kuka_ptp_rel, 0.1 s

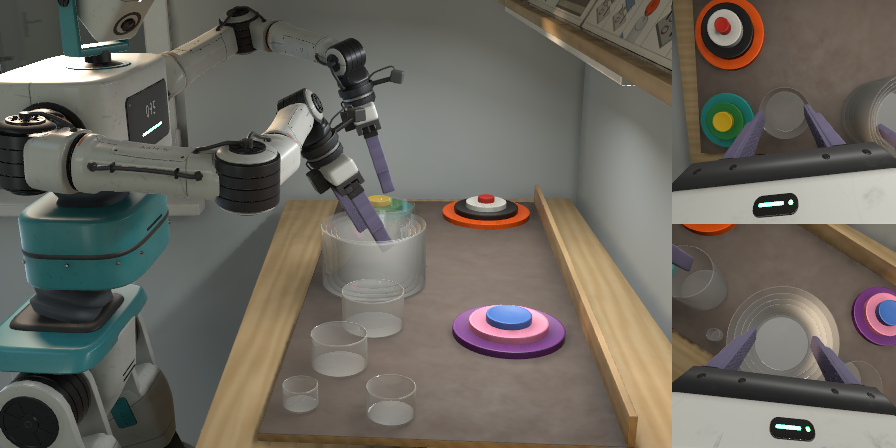R joints 85 8 -84 97 -120 83 -116, 500 88 106, 44 20 -87, 43 -90 0, 101. L joints 124 60 -124 107 -88 72 -129, 510 332 133, 29 4 -96, 14 -99 0, 73. Torso joints 383. Base. Camera 597 -1339 603, -11 94 -32, 99 11 -2

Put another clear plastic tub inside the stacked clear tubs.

R: PTP_REL {A1 -0.05, A2 -0.01, A3 -0.04, A4 -0.02, A5 -0.05, A6 -0.05, A7 -0.01}
R: GRIP(91.4)
